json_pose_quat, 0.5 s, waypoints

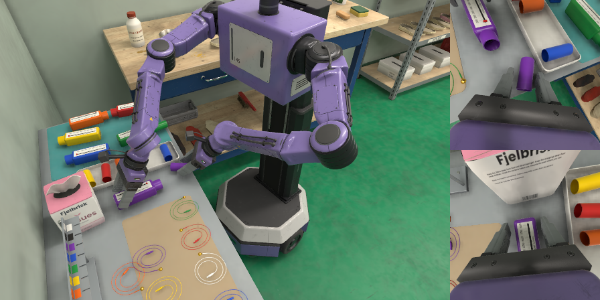R 683 27 37, 53 -9 -84, -17 -98 0, 64. L 458 35 20, 53 -51 -67, -69 -72 0, 46. Base. Camera 800 698 779, -45 -57 -69, -77 64 -3
{"right": {"position": [0.683, 0.027, 0.037], "rotation": [0.022, 0.956, -0.085, 0.280], "gripper": 0.064}, "left": {"position": [0.458, 0.035, 0.020], "rotation": [0.150, 0.849, -0.341, 0.375], "gripper": 0.046}, "base": [0.000, 0.000, 0.000]}

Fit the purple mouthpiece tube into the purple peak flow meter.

{"right": {"rotation": [0.022, 0.957, -0.080, 0.277], "gripper": 0.025}, "left": {"position": [0.458, 0.036, 0.020], "rotation": [0.148, 0.851, -0.337, 0.375], "gripper": 0.008}}
